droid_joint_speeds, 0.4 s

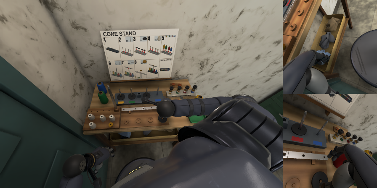R joints 1 61 -40 141 9 -108 114, 315 -323 86, 1 0 -100, 53 -85 1, 66, tips 15 6 124, 24 87 125, 6 87 125, -10 40 66, -21 39 60. L joints -15 14 -25 123 20 -88 -38, 267 97 -22, -13 25 -96, -34 90 28, 96, tips 15 12 123, 21 -106 124, 4 -106 125, -13 -107 122, -28 -104 102. Torso joints 737. Base. Head -33 52. Camera 113 -41 661, 52 -33 -79, -54 -84 0

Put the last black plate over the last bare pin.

[-0.14, -0.03, -0.12, -0.06, -0.20, 0.10, 0.09, 0.31, 0.000, 0.000, 0.000, 0.000, 0.000, 0.000, 0.000, 0.000, 0.000, 0.000, 0.000, 0.000, 0.000, 0.000, 0.000, 0.00, 0.00, 0.00, 0.00, 0.00, 0.00, 0.00, 0.00, 0.000, 0.000, 0.000, 0.000, 0.000, 0.000, 0.000, 0.000, 0.000, 0.000, 0.000, 0.000, 0.000, 0.000, 0.000, 0.000, 0.000, 0.000, 0.000, 0.00, 0.00]
